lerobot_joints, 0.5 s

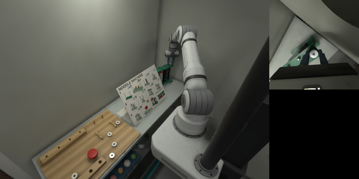R joints 53 57 60 0 62 -4, 488 -561 192, 1 -1 -100, -75 -66 0, 31. Torso joints 597. Base. Camera -39 514 793, 53 -58 -61, -75 -66 -3
{"j1.pos": 52.7, "j2.pos": 57.3, "j3.pos": 59.9, "j4.pos": 0.0, "j5.pos": 62.2, "j6.pos": -4.2, "grip.pos": 28, "t1.pos": 596.8, "forward.pos": 0.0, "left.pos": 0.0, "turn_left.pos": 0.0}

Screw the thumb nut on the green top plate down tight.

{"j1.pos": 52.7, "j2.pos": 57.4, "j3.pos": 59.8, "j4.pos": 0.0, "j5.pos": 62.4, "j6.pos": 9.3, "grip.pos": 0, "t1.pos": 596.8, "forward.pos": 0.0, "left.pos": 0.0, "turn_left.pos": 0.0}
